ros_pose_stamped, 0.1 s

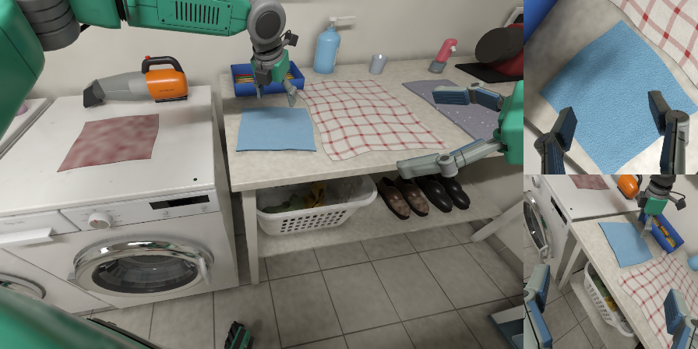R 423 -86 1100, 40 74 -55, 91 -27 31, 116. L 666 183 980, 37 -6 -93, -15 -99 0, 82. Base. Camera 119 27 1276, 65 24 -73, 34 -94 0
right_pose: {position: {x: 0.4230, y: -0.0856, z: 1.1002}, orientation: {x: -0.659, y: -0.583, z: -0.447, w: 0.163}}
right_gripper: {position: 0.1160}
left_pose: {position: {x: 0.6659, y: 0.1830, z: 0.9802}, orientation: {x: 0.979, y: -0.076, z: 0.191, w: 0.015}}
left_gripper: {position: 0.0823}
base: {forward: 0.0000, left: 0.0000, turn_left: 0.000}

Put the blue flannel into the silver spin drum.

right_pose: {position: {x: 0.4232, y: -0.0857, z: 1.1001}, orientation: {x: -0.659, y: -0.583, z: -0.447, w: 0.164}}
left_pose: {position: {x: 0.6674, y: 0.1832, z: 0.9657}, orientation: {x: 0.979, y: -0.076, z: 0.190, w: 0.015}}
base: {forward: -0.0001, left: -0.0002, turn_left: 0.000}
